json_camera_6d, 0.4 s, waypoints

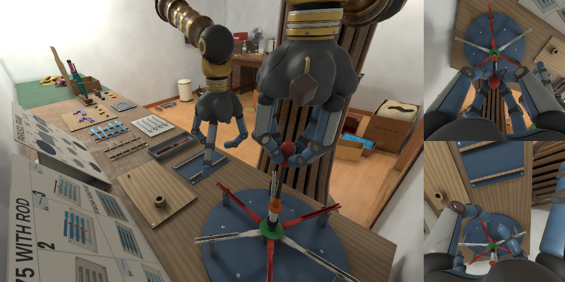R 24 17 588, 5 85 53, 97 9 -24, 27, tips 0 -23 162, 146 0 157, 0 23 163, -146 0 158. L 134 19 339, 4 85 53, -92 24 -30, 19, tips 0 18 179, 19 0 178, 0 -20 179, -19 0 179. Base. Camera 484, -5 -85 -53
{"right": {"position": [0.024, 0.017, 0.588], "rotation": [0.251, -0.521, 0.816, 0.967, 0.095, -0.237], "gripper": 0.027, "thumb": [0.000, -0.023, 0.162], "index": [0.146, 0.000, 0.157], "middle": [0.000, 0.023, 0.163], "ring": [-0.146, 0.000, 0.158]}, "left": {"position": [0.134, 0.019, 0.339], "rotation": [0.380, 0.474, -0.794, -0.924, 0.236, -0.301], "gripper": 0.019, "thumb": [0.000, 0.018, 0.179], "index": [0.019, 0.000, 0.178], "middle": [0.000, -0.020, 0.179], "ring": [-0.019, 0.000, 0.179]}, "base": [0.000, 0.000, 0.000]}

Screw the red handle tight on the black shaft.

{"right": {"position": [0.024, 0.017, 0.588], "rotation": [0.251, -0.521, 0.816, 0.967, 0.094, -0.237], "gripper": 0.027, "thumb": [0.000, -0.024, 0.163], "index": [0.146, 0.000, 0.157], "middle": [0.000, 0.023, 0.162], "ring": [-0.146, 0.000, 0.158]}, "left": {"position": [0.133, 0.021, 0.340], "rotation": [0.380, 0.474, -0.794, -0.924, 0.236, -0.301], "gripper": 0.004, "thumb": [0.002, 0.004, 0.171], "index": [-0.003, -0.001, 0.165], "middle": [0.000, 0.004, 0.165], "ring": [0.003, -0.001, 0.166]}, "base": [0.000, 0.000, 0.000]}
